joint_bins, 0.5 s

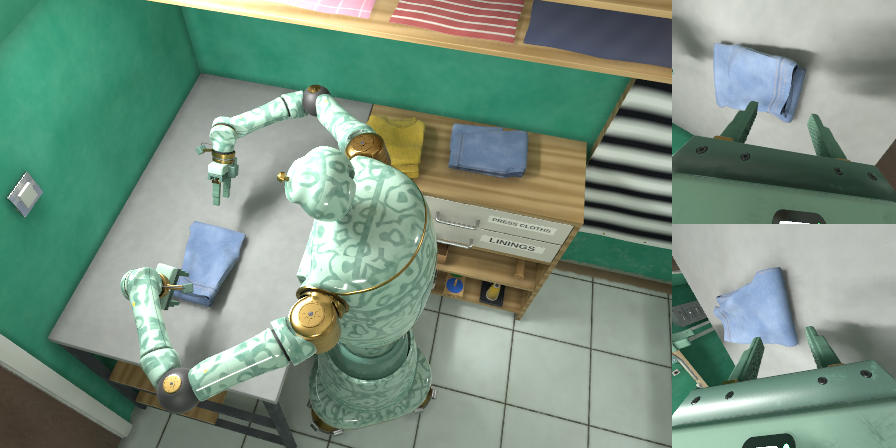R joints 81 51 -79 93 -97 78 14, 521 -181 118, 1 55 -84, 0 -84 -55, 59. L joints 92 46 -88 98 125 -82 68, 507 149 143, -2 -42 -91, 6 91 -42, 70. Torso joints 299. Base. Camera -117 665 1501, 16 -51 -84, -96 -27 -2

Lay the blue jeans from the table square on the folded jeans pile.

89 122 146 108 166 97 94 138 72 136 156 102 148 176 51 190 128 128 128 128
